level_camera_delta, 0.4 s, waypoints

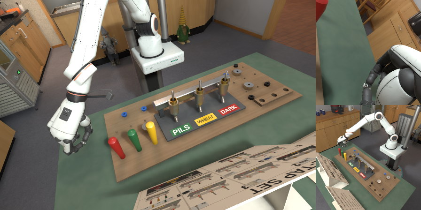R -377 491 320, -20 98 6, -38 -3 -92, 3, tips 24 47 155, 26 81 157, 9 62 94, -14 59 84, -31 58 76. Base. Camera 518, -10 70 71, 99 14 0

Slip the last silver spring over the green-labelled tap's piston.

R497500499510501524497t500503499i500497499m500500500r500500500l501499501 B500500500
